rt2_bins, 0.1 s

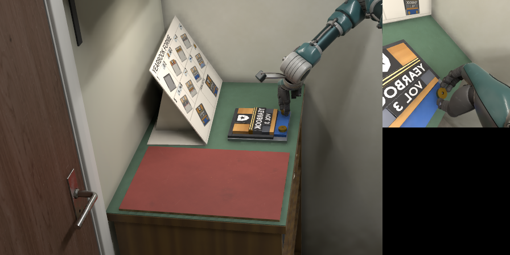R 364 -434 43, 0 2 -100, 10 -100 -2, 22, tips 17 28 124, 25 66 127, 6 64 126, -10 43 56, -22 41 51. Base. Camera 475 1348 1096, 9 -85 -52, -99 -6 -9

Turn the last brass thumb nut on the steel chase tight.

0 128 127 128 128 129 169 179 128 126 128 128 131 128 128 131 128 128 127 129 128 128 128 128 128 128
